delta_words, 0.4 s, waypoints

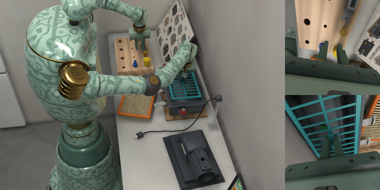R 188 1255 1330, -3 99 15, -99 -1 -13, 11. L -24 1266 1596, 0 100 0, 99 0 12, 24. Base. Camera 1397, -1 72 70, 100 1 0

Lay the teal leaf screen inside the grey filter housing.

R left 3 down 25 away 2 tipaway 0 close 11 L right 0
